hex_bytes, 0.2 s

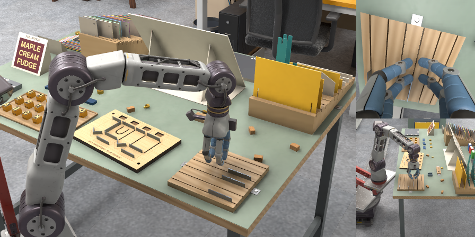R 86 864 1183, -2 100 -1, 35 1 94, 10, tips 18 -13 146, 18 13 146, -18 13 146, -18 -13 146. Base. Camera 1758, -1 53 85, 100 3 0

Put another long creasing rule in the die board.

5A777D7F97E87FE9E0EC7800800800800800800800800800800800800800800800
